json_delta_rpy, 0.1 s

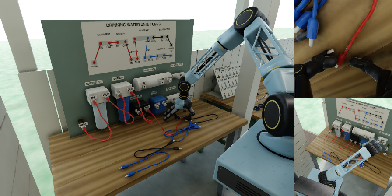R 661 -239 13, 7 -10 -99, 75 67 -1, 26, tips 0 -25 157, 30 125 157, 0 24 160, -30 125 157. Base. Camera 8 627 636, 71 -58 -39, -64 -76 -3

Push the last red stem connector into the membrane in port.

{}
